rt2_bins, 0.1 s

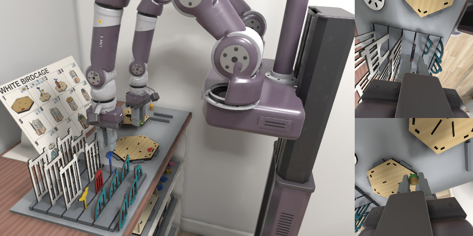R 421 -93 82, 1 -1 -100, -25 -97 1, 24. L 408 178 139, -3 0 -100, -100 0 3, 19. Base. Camera 29 847 625, 22 -86 -46, -96 -27 4

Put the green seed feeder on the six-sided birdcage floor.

0 120 145 129 128 129 138 217 128 128 128 128 128 128 203 128 128 128
